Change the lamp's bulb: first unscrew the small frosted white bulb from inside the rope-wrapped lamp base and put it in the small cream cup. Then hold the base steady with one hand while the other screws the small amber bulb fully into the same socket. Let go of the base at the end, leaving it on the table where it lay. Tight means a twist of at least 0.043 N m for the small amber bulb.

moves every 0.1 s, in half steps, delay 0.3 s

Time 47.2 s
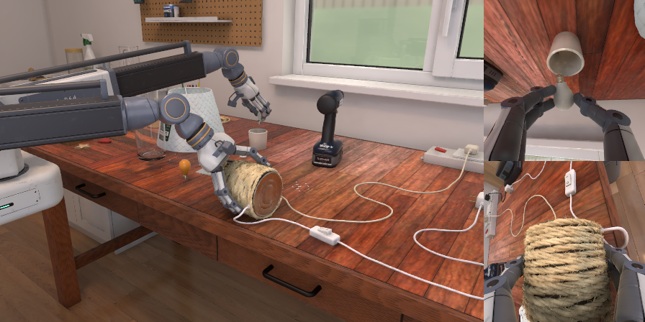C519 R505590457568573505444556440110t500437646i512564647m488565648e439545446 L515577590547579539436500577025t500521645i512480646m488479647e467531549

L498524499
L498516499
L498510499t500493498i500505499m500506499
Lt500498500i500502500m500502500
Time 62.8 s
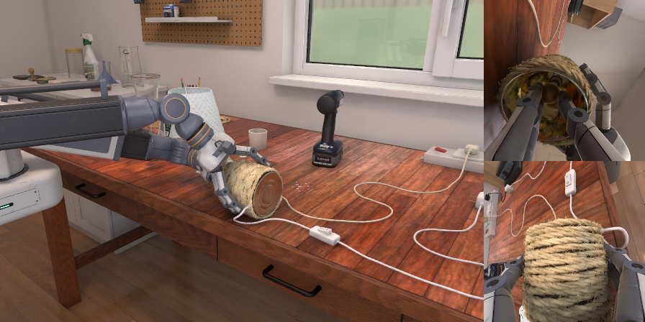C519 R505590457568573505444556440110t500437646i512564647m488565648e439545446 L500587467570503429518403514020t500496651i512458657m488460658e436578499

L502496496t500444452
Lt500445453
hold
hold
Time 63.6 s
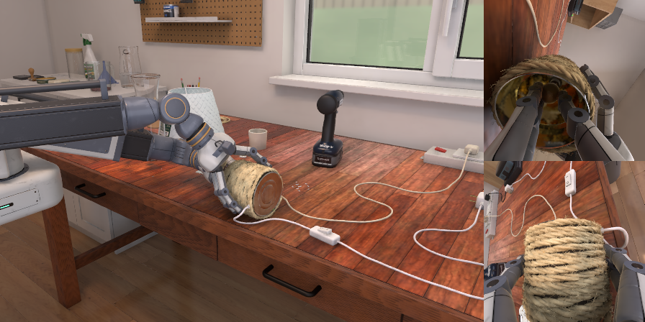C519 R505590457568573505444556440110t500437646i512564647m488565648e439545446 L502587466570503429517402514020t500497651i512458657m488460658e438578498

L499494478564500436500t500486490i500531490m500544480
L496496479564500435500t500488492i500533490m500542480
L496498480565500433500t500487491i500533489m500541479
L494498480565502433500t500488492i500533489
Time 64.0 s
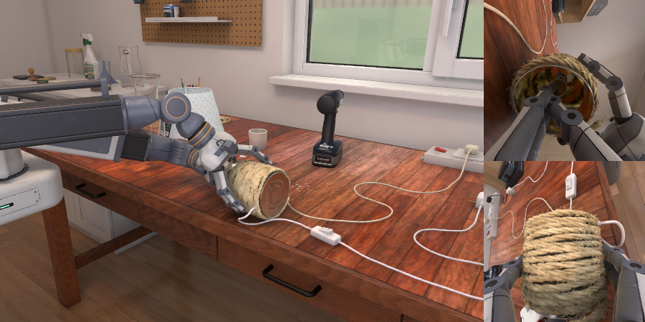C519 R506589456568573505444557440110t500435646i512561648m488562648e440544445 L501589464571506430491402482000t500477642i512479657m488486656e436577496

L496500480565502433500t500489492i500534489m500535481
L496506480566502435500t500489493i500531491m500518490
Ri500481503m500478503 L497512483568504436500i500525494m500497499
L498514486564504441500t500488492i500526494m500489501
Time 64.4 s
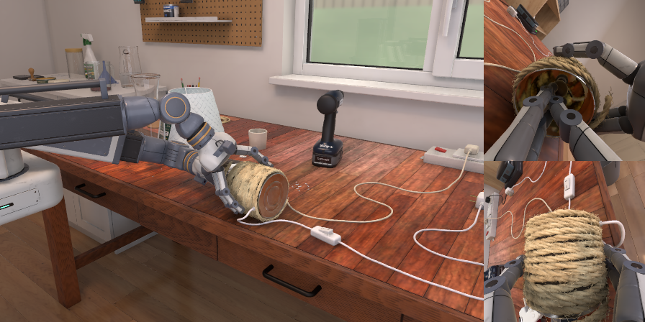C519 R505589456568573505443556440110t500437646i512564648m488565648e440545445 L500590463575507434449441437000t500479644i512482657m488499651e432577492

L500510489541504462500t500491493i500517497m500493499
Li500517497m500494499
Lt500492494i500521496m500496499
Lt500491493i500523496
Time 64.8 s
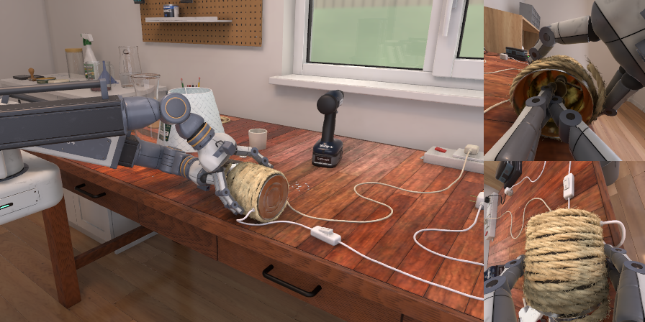C519 R505589456568573504443556440110t500437646i512563648m488565648e440545445 L499592462577505436437494423000t500477642i512479658m488493650e430580490

Lt500491494i500524495m500496501
L497502497i500526495
L492502503i500527494m500496502
L481500513i500528493
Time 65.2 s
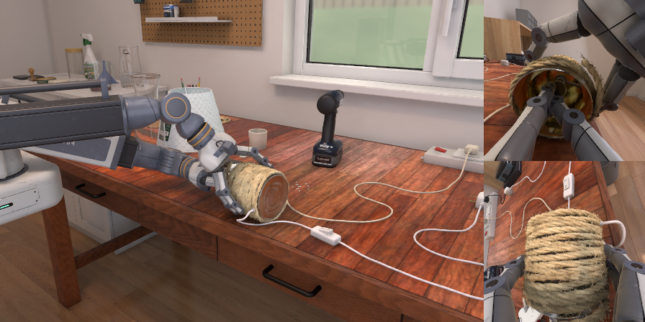C519 R505589456568574504443556440110t500437646i512563648m488565648e440545445 L499592462577505436436496423000t500477642i512478658m488494648e431580490

L469498525501504503500i500529491m500497502
L460490539504508511500i500513497m500497502
L458478549507514519500i500504499m500497502
L458472554507516523500t500491494i500505499
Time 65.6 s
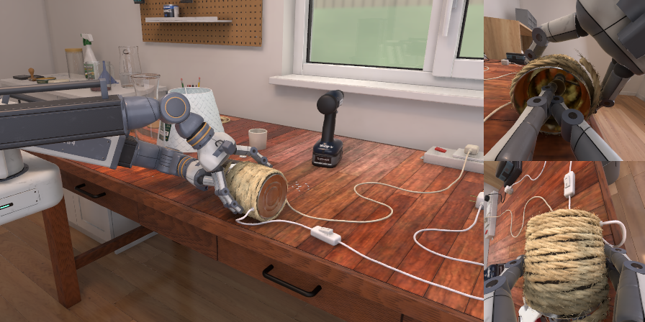C519 R505589457568574505443556440110t500437646i512563648m488564648e440545445 L496593464576505436436495423000t500478643i512481657m488493649e429580492

L461472553507516523500i500507499
L469478541507514519500i500508500m500498500
L480484526505510513500t500493495
L491490511m500497500
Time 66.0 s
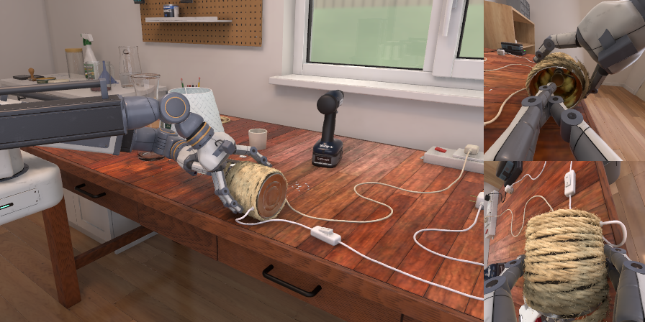C519 R505589457568574505443556440110t500437646i512563648m488564648e440545446 L486588475568519429430489430000t500476642i512479657m488492650e425570504

Li500506500
Li500503500
Li500505499
Li500506499m500490502
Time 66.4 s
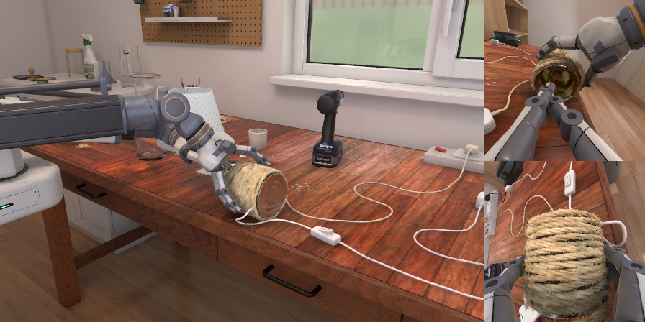C519 R505589457568574505443556440110t500437646i512563648m488564648e440545446 L484587479563525427427486433000t500476642i512477658m488492650e425566508

Lt500505502i500496499m500487502
Lt500534513i500478499m500466502
Lt500565515i500457494m500450499
Lt500590509i500454492m500437495
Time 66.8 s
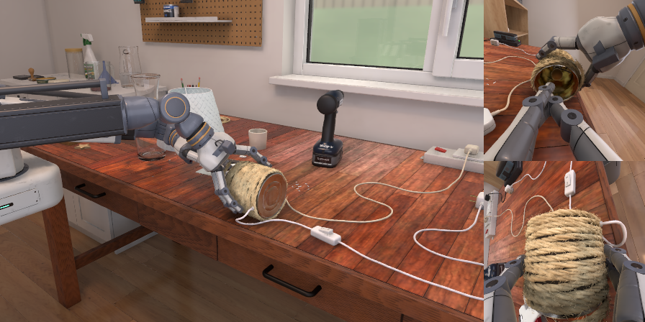C519 R505589457568574505443556440110t500437646i512563648m488564648e439545446 L484587479563525427427486433000t500475641i512476657m488491650e425566508

Lt500584500m500447497
Lt500544490i500486495m500471492
Lt500518493i500491496m500487496
Lt500508496i500493497m500492498
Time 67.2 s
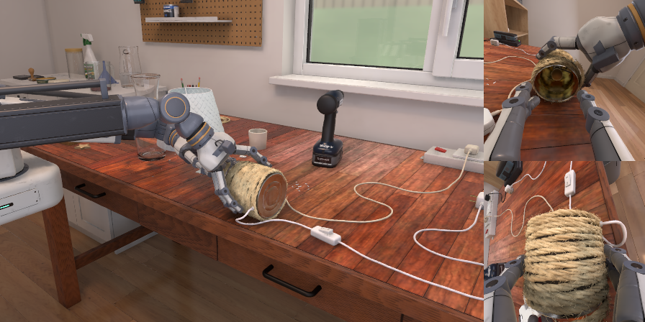C519 R505589457568574505443556440110t500437646i512563648m488564648e439545446 L484587479563525427427486433089t500545656i512435652m488443649e426566508

Lt500505498i500498499m500503501
Lt500486505i500506502m500510505
Lt500450510i500526508m500533510
Lt500419502i500551509m500543510
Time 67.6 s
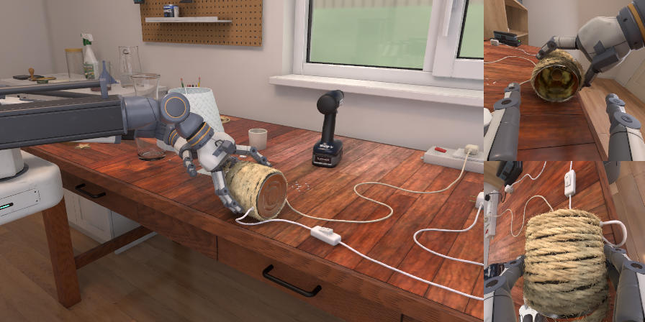C519 R505589457568574505443556440110t500437646i512563648m488564648e439545446 L484587479563525427427486433126t500574647i512424648m488425644e426566508

Lt500405479i500553505m500552505
Lt500433476i500537501m500535501
Lm500522499
hold
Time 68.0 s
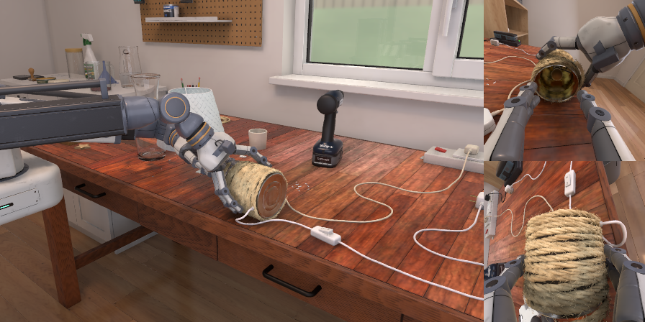C519 R505589457568574505443556440110t500437646i512563648m488564648e439545446 L484587479563525427427486433037t500514655i512459657m488460655e426566508

Lt500486490m500513499
Rt500525502i500482502m500479502 L498498499499500502500t500488491
L503500497490498507500t500487490i500510499
L510502493480494515500m500512499
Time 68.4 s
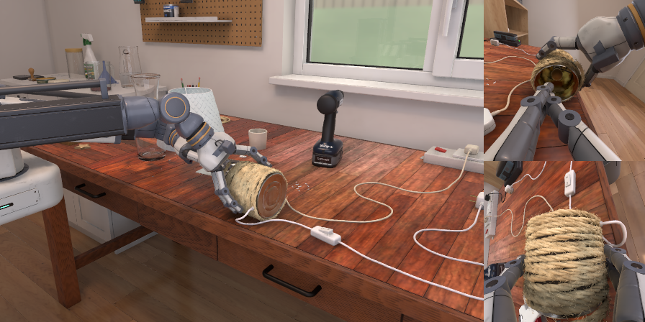C519 R505589457568574505443556440110t500437646i512563648m488564648e439545446 L484587479563525427427486433000t500477643i512474658m488476657e426566508

L519508487465488530500t500485488m500511499
L526512481451482541500
L531512479441478548500t500484487m500511499
L530512478437478553500t500485487
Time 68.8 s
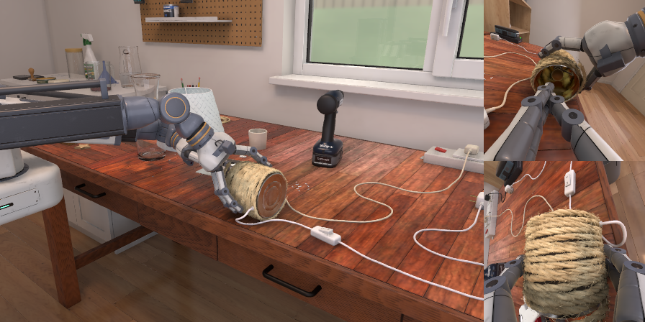C519 R505589457568574505443556440110t500437646i512563648m488564648e439545446 L486588477564521426433468433000t500479643i512475658m488476658e427569508

L524510480436480555500i500508500
L521508483436484555500t500485487m500510499
L515504485435486556500i500507500m500510499
L513504486435488556500t500485487i500508499
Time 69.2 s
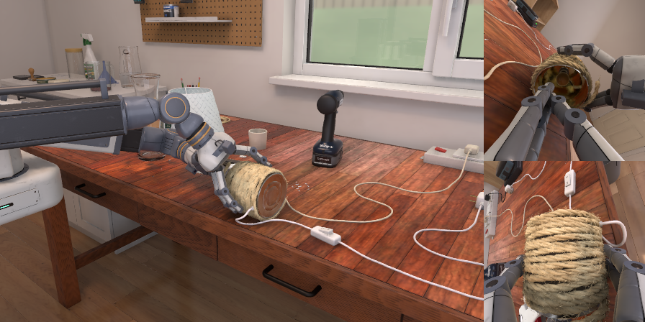C519 R505589457568574505443556440110t500437646i512563648m488564648e439545446 L493591473569513428463421451000t500480643i512476658m488476658e430575504

L510502487438488555500t500481483i500510499
L508502486442490551500t500482484i500512499m500510499
L505500489456492539500t500483485
L503498493473494525500t500481482i500510499
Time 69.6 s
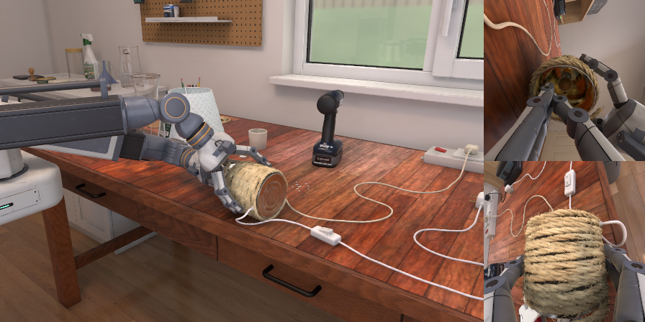C519 R505589457568574505444556440110t500437646i512563648m488564648e439545446 L496592471572507431503400492000t500481643i512476658m488477658e432579501

L500498496488498512500t500484485m500509499
Lt500484485
Lt500485486
L500496500500500500500t500484485i500509499m500508499
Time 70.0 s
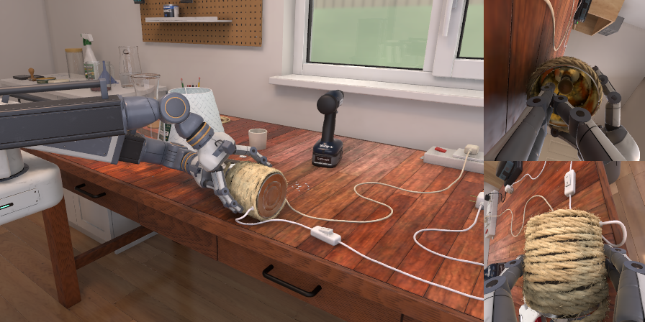C519 R505589457568574505444556440110t500437646i512563648m488564648e439545446 L497593469573506432523404516000t500481642i512477658m488477658e432580498

Lt500485485i500508499
Lm500507499
Lt500484484
L502498495t500484485i500506499
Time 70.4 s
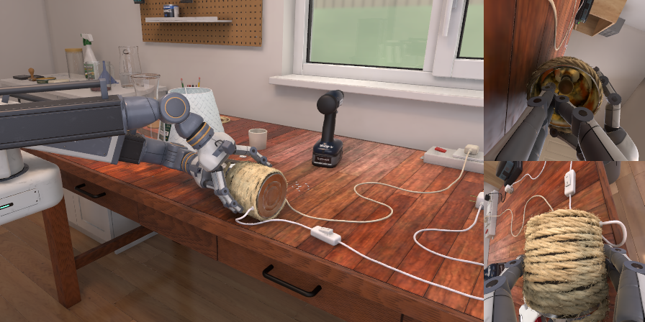C519 R505589457568574505444556440110t500437646i512563648m488564648e439545446 L497592469573506432523404516000t500482642i512478658m488478658e432580499

L509498489t500483484
L516498483
L520496480t500483484
L516496483
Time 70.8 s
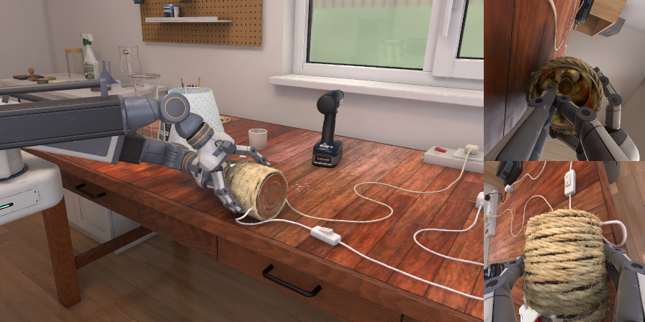C519 R505589457568574505444556440110t500437646i512563648m488564648e439545446 L498593468573506432523404516000t500484642i512480657m488480657e433580498

L512496488t500479481
L510486493t500482484
L508476497505500494500
Rt500526502i500484502m500481503 L503478497533502466500
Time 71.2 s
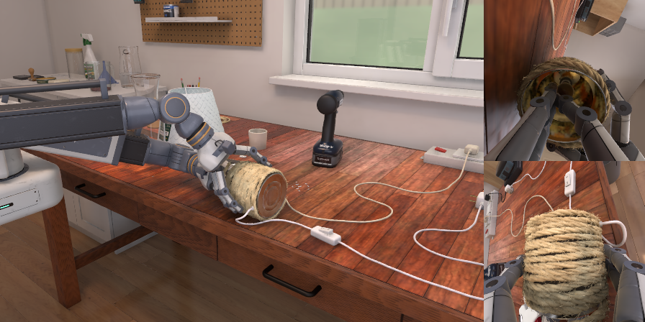C519 R505589457568574505444556440110t500437646i512563648m488564648e439545446 L502592465573506432523404516000t500485642i512481657m488481657e436580496

L498484495563504438500t500480481
L495490491578506423500t500482483i500508499m500508499
R496504500499500502500 L495492491580508420500t500482483i500510499m500510499
L495496491581508418500t500481482i500511498m500511498
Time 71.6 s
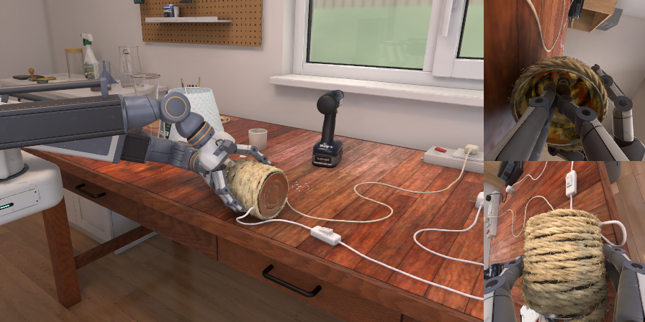C519 R505589457568573506444557440110t500436646i512562648m488563648e440544446 L503590465573507432503400493000t500484641i512478657m488478658e436578495

L495496491581508418500t500485485i500512498m500513498
L495498491583506419500t500483484i500509499m500515497
L494500493583508419500t500486487m500517497
L494502493583508419500t500487487i500507499m500519497
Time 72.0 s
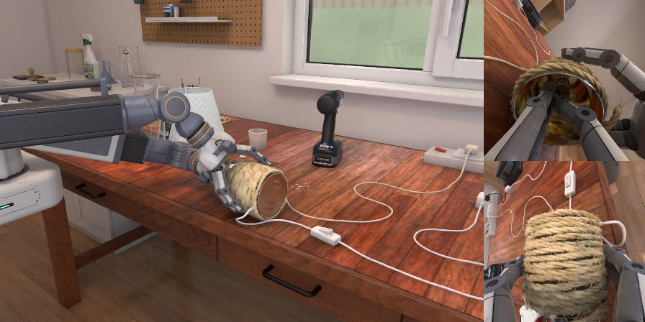C519 R505589457567574505443556440110t500436646i512563647m488564648e440544445 L502591464573507432457427447000t500481639i512478658m488477658e436578495

L495504496583508419500m500519497
L497504497583508419500t500487488i500507499m500520497
L499504497582508420500m500518497
L501504498582508420500t500485487m500521495
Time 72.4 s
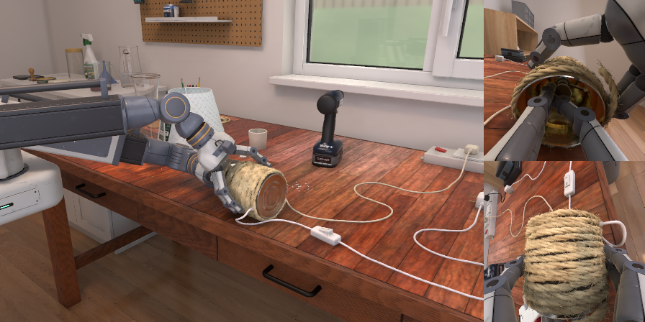C519 R505589457567574505443556440110t500437646i512563647m488564648e440545446 L502592463574506433432500426000t500481639i512478658m488478658e435579494

L503504499584508419500t500486488m500522494
L504504502584508419500t500485487m500522494
L504504502584508421500t500487489m500521493
L504502502584506421500t500487489m500512498
